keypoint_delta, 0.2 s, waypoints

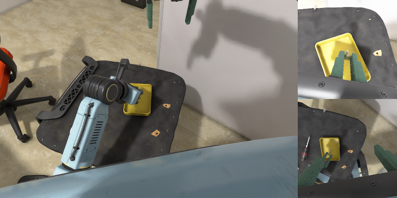R 63 267 451, 0 100 0, 98 0 18, 110. L -43 482 339, 39 76 52, 80 0 -60, 14. Camera 1110, 0 85 53, 100 0 0

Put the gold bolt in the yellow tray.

R500500500 L504510498491498510513498493
